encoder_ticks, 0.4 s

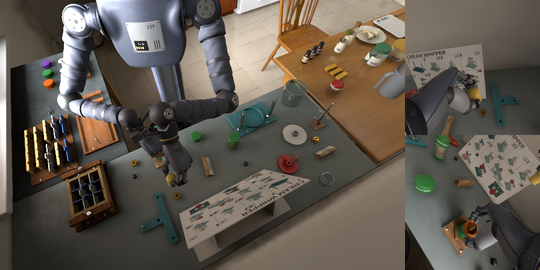R joints 30 31 -63 114 28 -64 20, 415 -14 810, 1 -2 -100, 66 75 -1, 41, tips 15 19 124, 23 74 125, 6 75 125, -10 42 59, -22 41 54. L joints 45 14 -44 103 5 -102 93, 609 74 993, 29 -31 -91, -72 -69 0, 24, tips 15 -25 124, 24 -63 126, 6 -65 125, -10 -43 56, -22 -42 51. Torso joints 725. Base. Camera 835 191 1655, -50 -1 -86, 5 100 -4
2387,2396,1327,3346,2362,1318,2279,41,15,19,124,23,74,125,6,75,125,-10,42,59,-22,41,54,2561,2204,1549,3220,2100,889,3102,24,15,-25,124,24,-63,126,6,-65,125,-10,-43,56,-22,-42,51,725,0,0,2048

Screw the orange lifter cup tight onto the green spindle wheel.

2572,2412,1220,3189,2891,1395,1621,41,15,19,124,23,75,125,7,75,125,-10,41,65,-22,40,58,2561,2204,1550,3221,2100,889,3101,10,17,-40,120,23,-56,123,6,-59,123,-10,-44,56,-21,-42,51,725,0,0,2048
